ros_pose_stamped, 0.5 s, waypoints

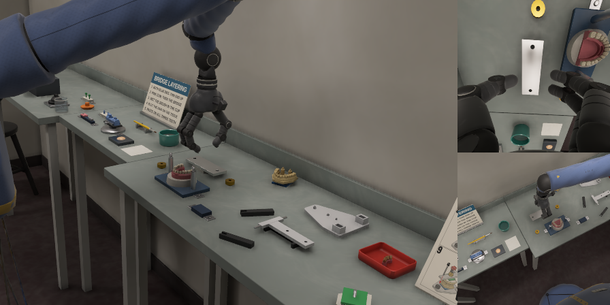R 731 -30 900, -1 0 -100, -100 -8 1, 57, tips 0 -41 166, 15 39 168, -15 39 167. Camera -22 -1300 1413, 52 78 -34, 84 -54 4
pose: {position: {x: 0.7313, y: -0.0303, z: 0.9003}, orientation: {x: 0.734, y: -0.679, z: -0.001, w: 0.003}}
gripper: {position: 0.0573}
thumb: {thumb_x: 0.0000, thumb_y: -0.0406, thumb_z: 0.1661}
index: {index_x: 0.0152, index_y: 0.0390, index_z: 0.1676}
middle: {middle_x: -0.0152, middle_y: 0.0394, middle_z: 0.1673}

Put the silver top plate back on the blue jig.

pose: {position: {x: 0.7364, y: -0.0268, z: 0.8313}, orientation: {x: 0.737, y: -0.676, z: 0.003, w: 0.002}}
gripper: {position: 0.0576}
thumb: {thumb_x: 0.0000, thumb_y: -0.0407, thumb_z: 0.1661}
index: {index_x: 0.0152, index_y: 0.0393, index_z: 0.1677}
middle: {middle_x: -0.0152, middle_y: 0.0394, middle_z: 0.1677}
